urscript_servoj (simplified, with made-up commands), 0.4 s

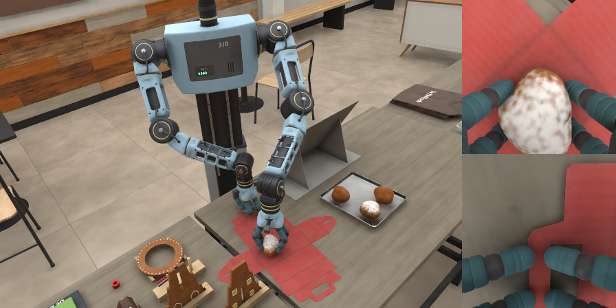R joints 32 1 -83 65 34 -72 48, 335 44 -6, 0 0 -100, 93 37 0, 6, tips 19 -10 108, 19 11 109, -19 11 109, -19 -10 108. L joints 48 9 -74 45 49 -55 109, 554 87 31, 20 -8 -98, -35 -94 0, 38, tips 19 27 131, 19 -28 131, -19 -27 131, -19 27 131. Torso joints 935. Base. Camera 1357 -56 939, -83 5 -55, 13 99 -10
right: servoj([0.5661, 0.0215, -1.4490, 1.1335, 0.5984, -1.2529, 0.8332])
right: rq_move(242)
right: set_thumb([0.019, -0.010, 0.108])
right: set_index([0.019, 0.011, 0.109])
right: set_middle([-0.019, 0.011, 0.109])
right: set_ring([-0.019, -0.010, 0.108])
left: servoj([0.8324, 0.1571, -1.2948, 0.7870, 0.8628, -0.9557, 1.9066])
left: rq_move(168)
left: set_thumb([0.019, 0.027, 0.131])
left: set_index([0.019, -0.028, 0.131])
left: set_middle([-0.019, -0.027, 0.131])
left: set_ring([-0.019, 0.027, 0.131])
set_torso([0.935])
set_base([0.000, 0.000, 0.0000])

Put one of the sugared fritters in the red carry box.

right: rq_move(255)
right: set_thumb([0.019, -0.007, 0.106])
right: set_index([0.019, 0.006, 0.105])
right: set_middle([-0.019, 0.006, 0.105])
right: set_ring([-0.019, -0.005, 0.105])
left: servoj([0.8325, 0.1574, -1.2949, 0.7882, 0.8625, -0.9563, 1.9074])
left: rq_move(70)
left: set_thumb([0.019, 0.050, 0.131])
left: set_index([0.019, -0.050, 0.131])
left: set_middle([-0.019, -0.050, 0.131])
left: set_ring([-0.019, 0.050, 0.131])
set_base([0.000, 0.000, 0.0002])
